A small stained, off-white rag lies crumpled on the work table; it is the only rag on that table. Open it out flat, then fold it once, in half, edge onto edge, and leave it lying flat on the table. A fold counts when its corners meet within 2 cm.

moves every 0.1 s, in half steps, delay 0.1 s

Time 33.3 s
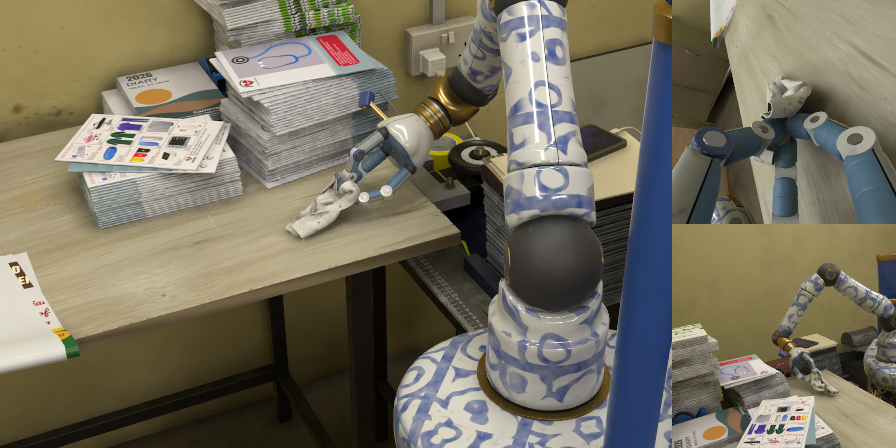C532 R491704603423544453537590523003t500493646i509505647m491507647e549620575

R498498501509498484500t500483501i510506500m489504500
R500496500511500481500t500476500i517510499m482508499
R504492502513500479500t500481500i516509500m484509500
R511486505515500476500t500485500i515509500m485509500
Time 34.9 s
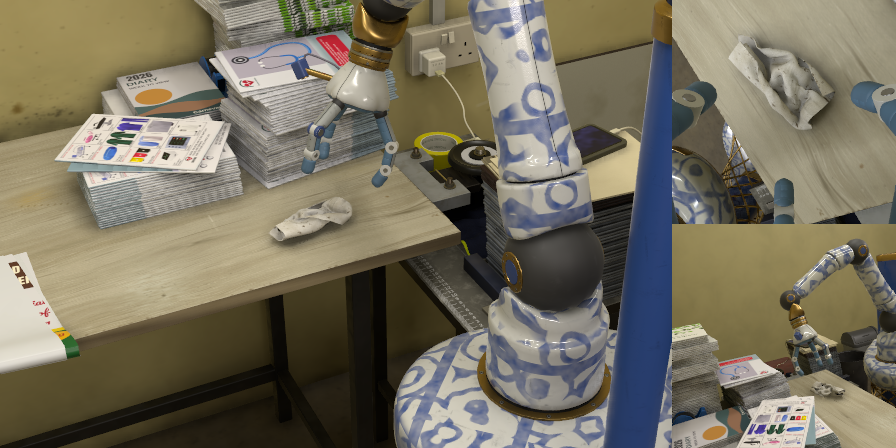C532 R487692600470592475559539571107t500438647i553531647m447531647e536601549

R455496472516470492500
R454494471516468492500
R455494472515468490500
R455494472515470490500
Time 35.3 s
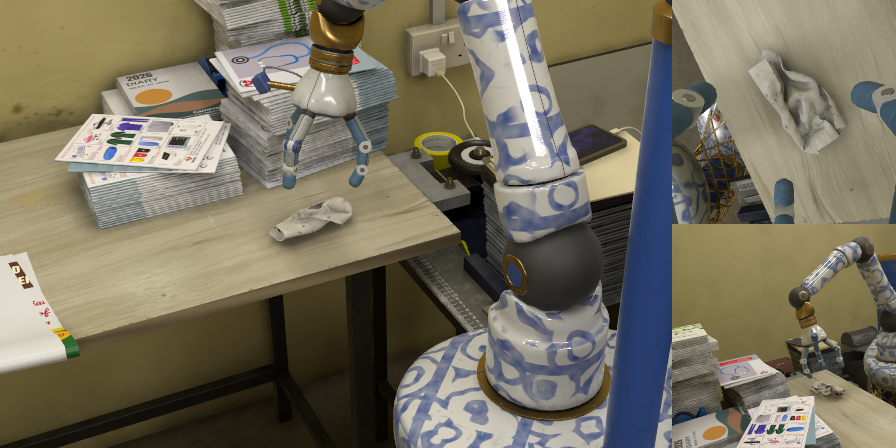C532 R478691595481596479543527586108t500438647i553531647m447531647e532600545

R455496472516470492500
R462496475514470493500
R466496477514470493500
R471498481516468492500
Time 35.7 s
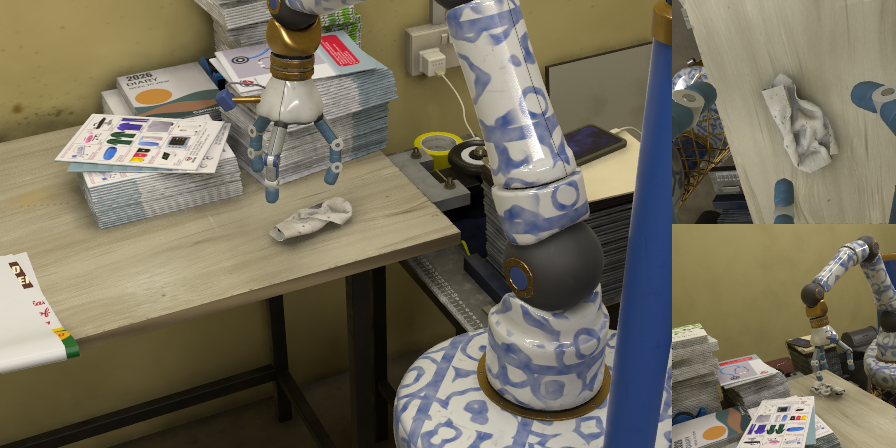C532 R470691590490599486527516595108t500438647i553531647m447531647e528600542

R476498485516468492500
R483498490516470492500
R490498492514472493500
R495498496508482494500
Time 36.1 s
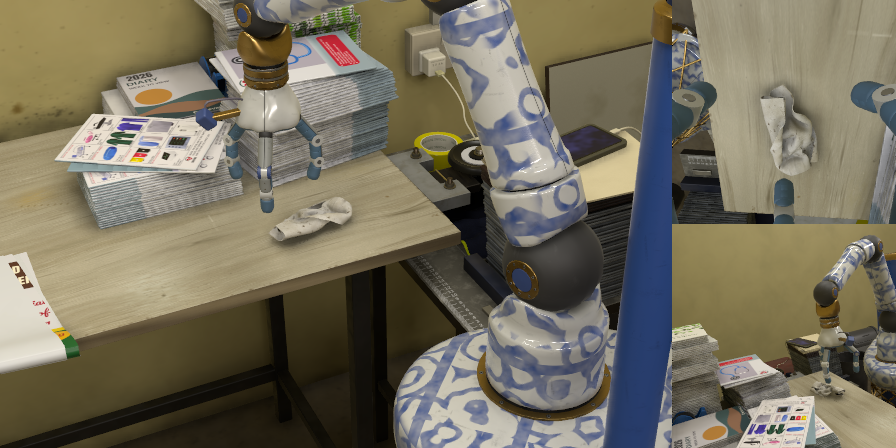C532 R465690587499600498502502600108t500438647i553531647m447531647e524600539

hold
R500500500
R502500499500500500500
Rt500511500i492495500m508495500
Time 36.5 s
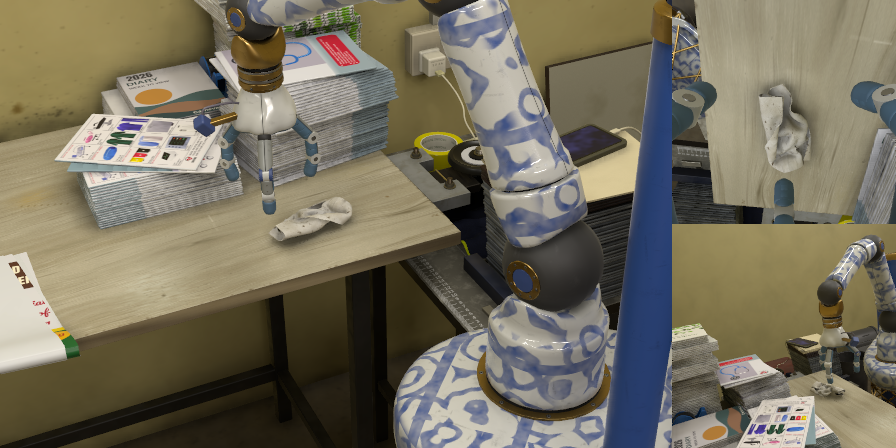C532 R464690587501600500497500600108t500438647i553531647m447531647e524600539

Rt500528500i481489500m519489500
Rt500521503i486492503m513492503
Rt500518502i489494503m511494503
Rt500519500i489494502m511494502
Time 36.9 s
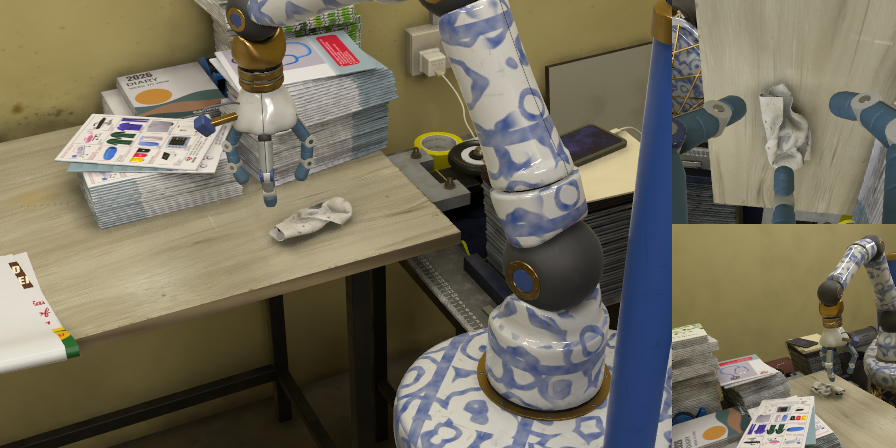C532 R465690587501600500497500600070t500461649i539522648m461523648e524600538

Rt500521498i486492500m514492500
Ri485492499m514492499
Rt500507498i485492498m514492498
Ri487493497m513492497
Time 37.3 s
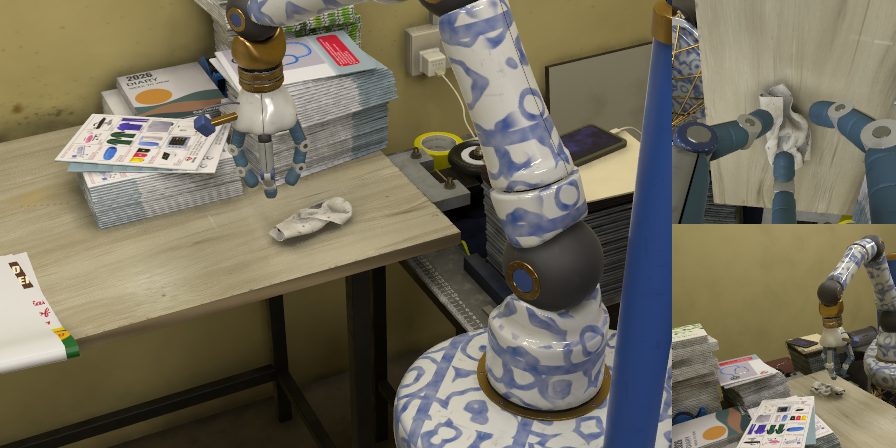C532 R465690587501600500497500600036t500482648i526515649m474515649e524600539

Ri492495498
Rm505497499
hold
hold
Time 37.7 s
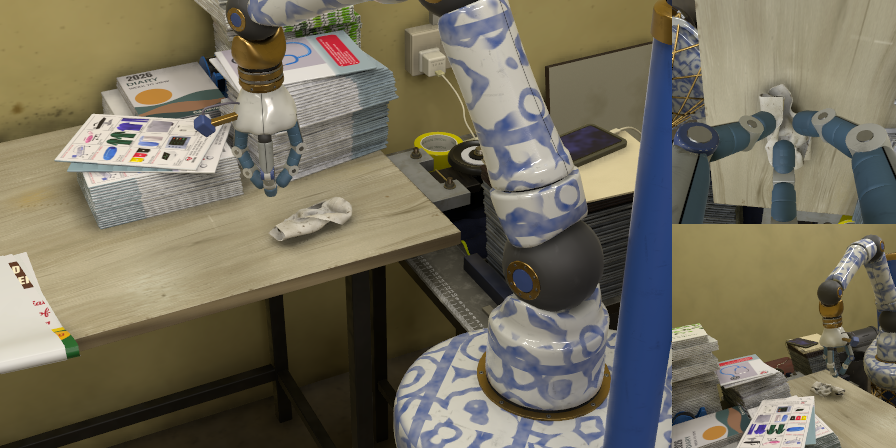C532 R465690587501600500497500600016t500484646i514508647m486508647e524600539

R501500502500494500500
R505502504500486500500
R510506508500476500500
R514508510500470500500
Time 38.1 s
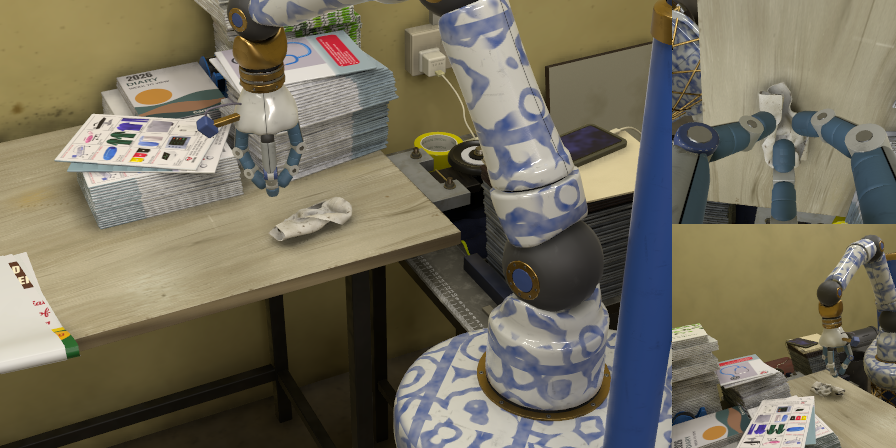C532 R465690587501600500490500600015t500484646i514508647m486508647e524600539

R515510512498464501500
R517510510498462501500
R517510510500462500500
R517510510500462500500
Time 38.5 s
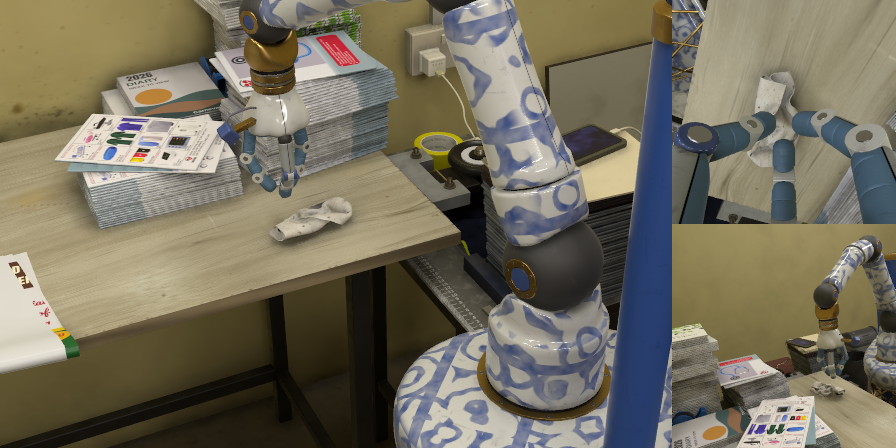C532 R469693589500600500465500594015t500484646i514508647m486508647e526600540

R517510510500460500500
R518510512500462500500
R517510510500462500500e513500513
R517510510500462500500
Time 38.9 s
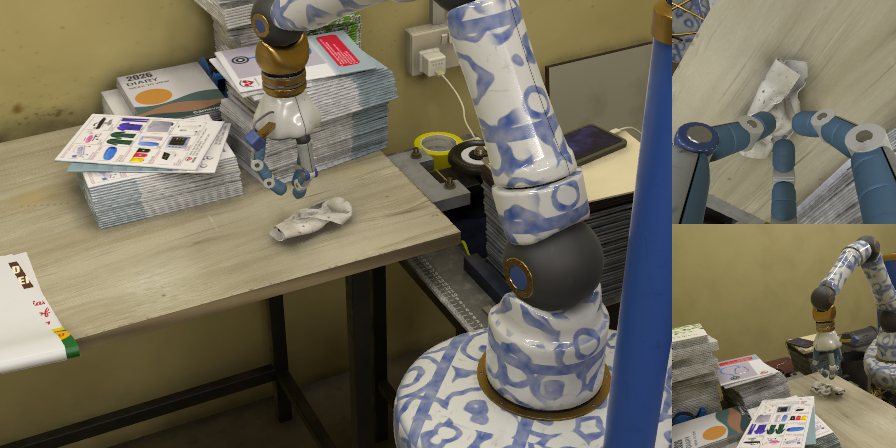C532 R472694591500600500443500582015t500484646i514508647m486508647e527600541

R518510512500462500500
R518510512500460500500
R517510510500460500500
R517510510500462500500
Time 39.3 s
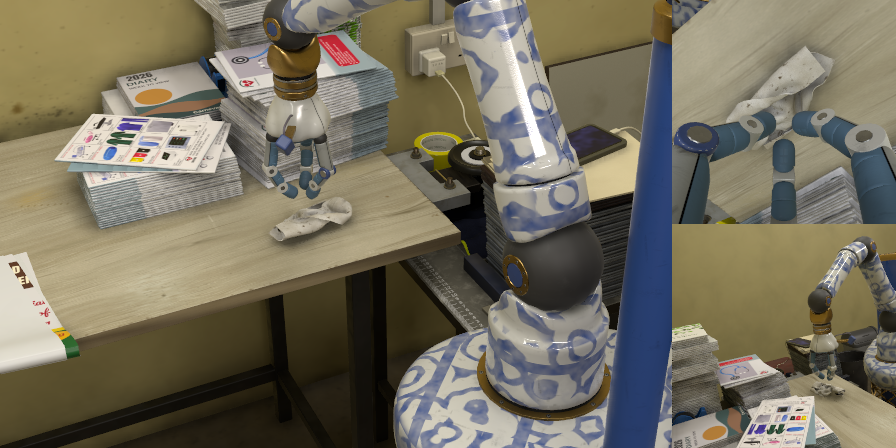C532 R475697594500600500422500563015t500484646i514508647m486508647e530600544

R517510510498462501500
R515510512498462501500
R514510510500462500500
R512514507500464500500
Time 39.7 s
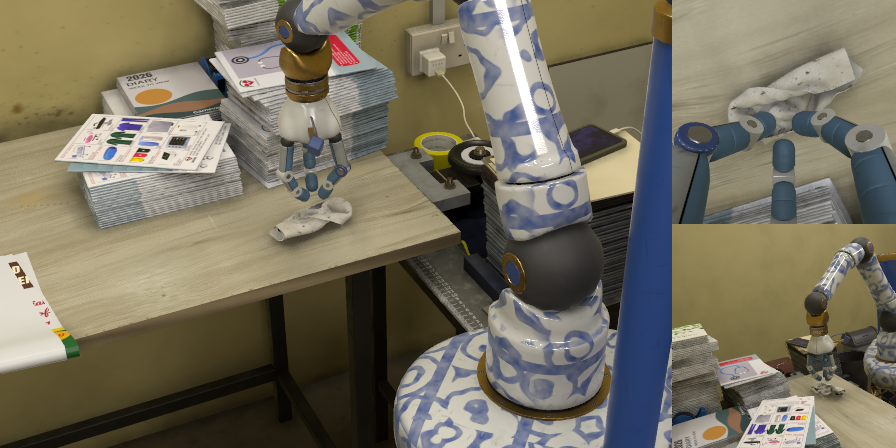C532 R479699596500600500408500538015t500484646i514508647m486508647e531600546

R512528507500476500500
R509542506500486500500
R505544504
R503538501
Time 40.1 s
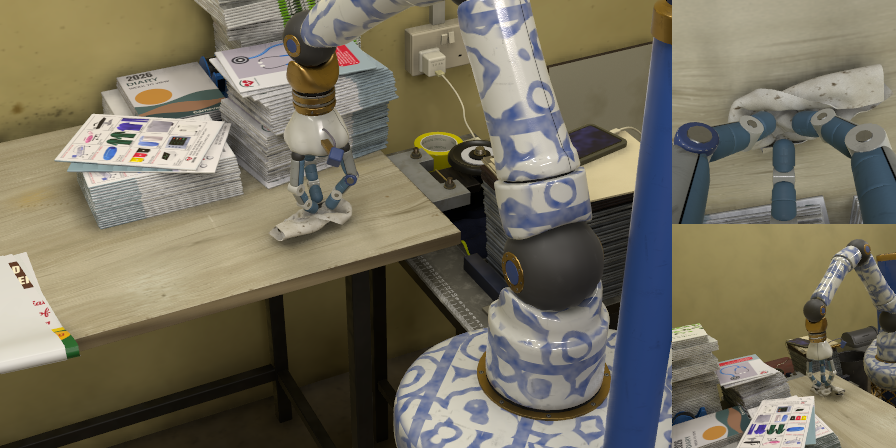C532 R481706598500600500402500519015t500484646i514508647m486508647e532602549

R502530499
R500522500
R500512500
hold
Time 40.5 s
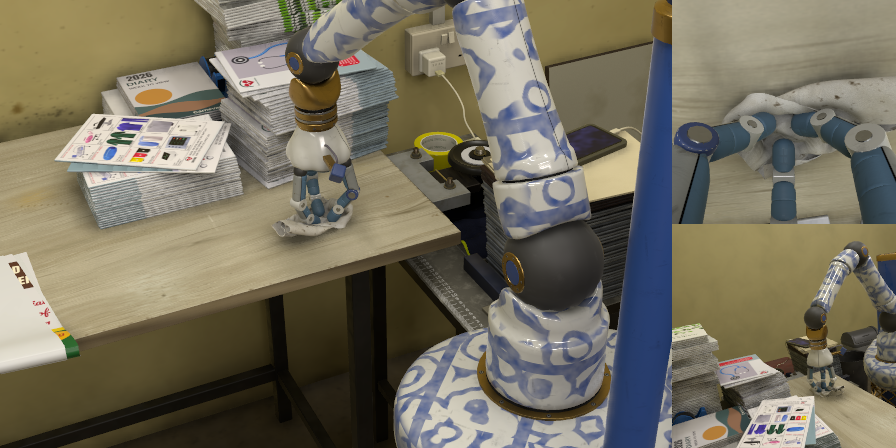C532 R481711598500600500402500519014t500485646i513507646m487507646e530603551

hold
Rt500483500i511506500m490506499
Rm488507501
Rt500480501i512507501m487508502
Rt500479502m485509503
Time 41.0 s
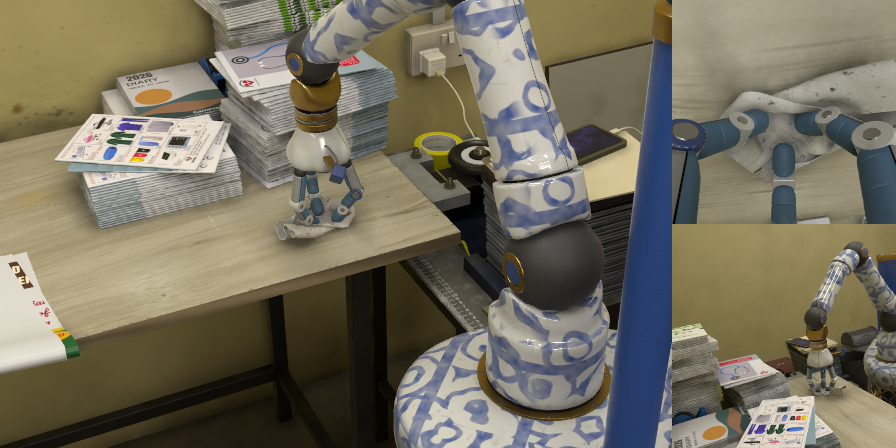C532 R481711598500600500402500519026t500476645i517509645m483510645e530603551

Rm484510503
Rm484510502
Rm484510502
Rm484511502
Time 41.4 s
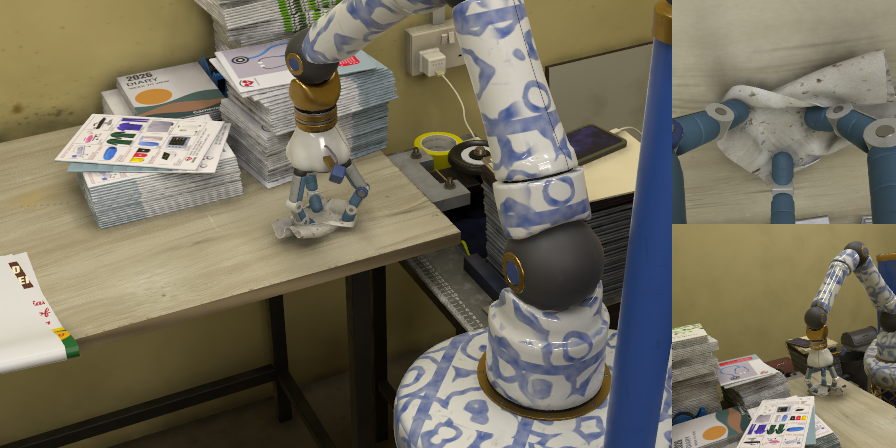C532 R481711598500600500402500519047t500461646i523513646m474514646e530603551

Rm484511501
Rm485510501
hold
hold
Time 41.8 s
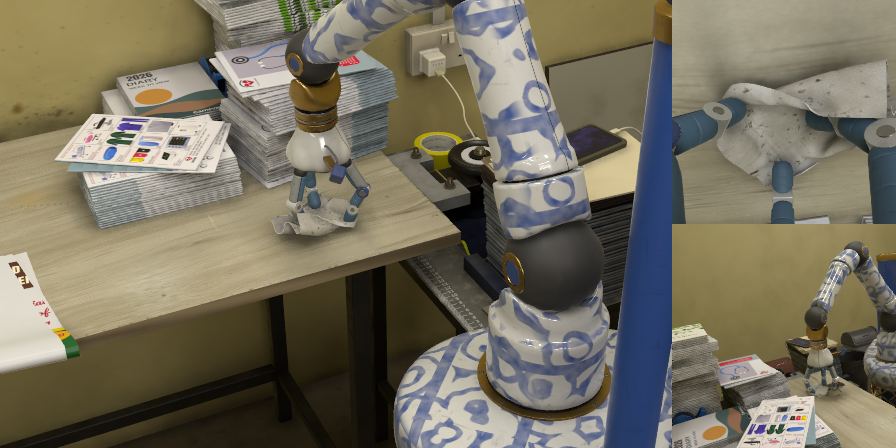C532 R481711598500600500402500519055t500460646i523513646m465519646e530603551

R500506500
hold
Rm485510501
Rm484510501
hold
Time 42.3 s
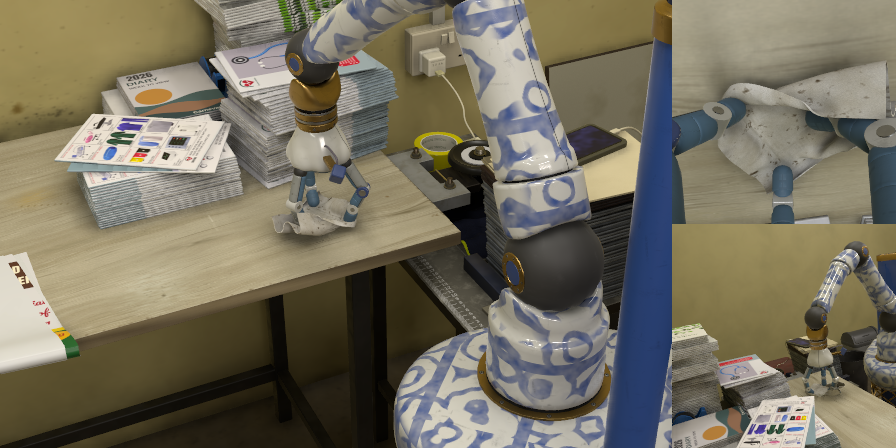C532 R481711598500600501402500519058t500460646i523513646m460521646e530603551

Rm486510500
Rm487509500
hold
Rm488509500
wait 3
R500488500t500495501i518510501m507498500
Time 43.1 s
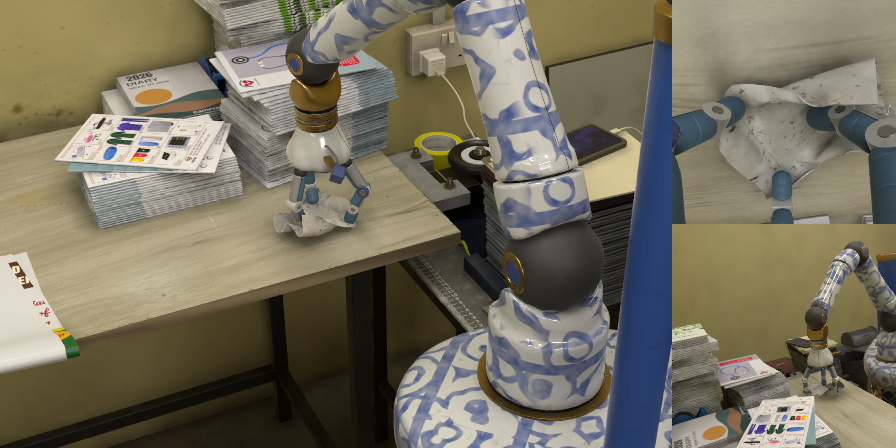C532 R481711598500600501402500519063t500460646i524514646m455524647e530603551

R499470498t500488501i526515500m503501500
R496452493498508501500t500485500i525514499m499502500
R492444488500516500500i514508500m493504500
R489452483500526500500i505503500
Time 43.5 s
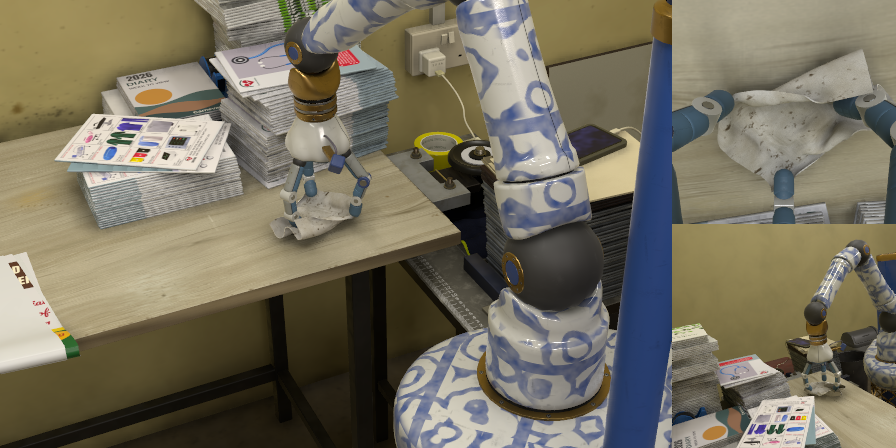C532 R481706597500600500402500521087t500448647i546527647m456525647e531602548

R488468479499534498500
R489478476499538498500
R486480476498538501500m499501500
R488478475498538501500
